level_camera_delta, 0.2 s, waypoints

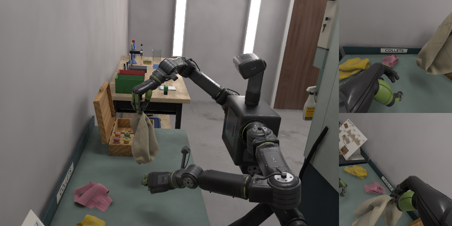R -97 449 1214, -12 98 -15, -87 -17 -45, 0, tips 16 40 125, 23 51 125, 6 47 125, -10 43 56, -22 42 51. L -11 680 1036, -12 70 70, 99 6 11, 32, tips 15 -23 124, 24 -71 125, 6 -70 125, -10 -41 66, -21 -40 59. Base. Camera 792, 2 35 94, 100 -7 0

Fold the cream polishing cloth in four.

R500500500500500500500t504535482i496484492m498485490r500500500l501500500 L500500500500500500501t500501500i500499500m500500500r500500499l500500499 B500500500
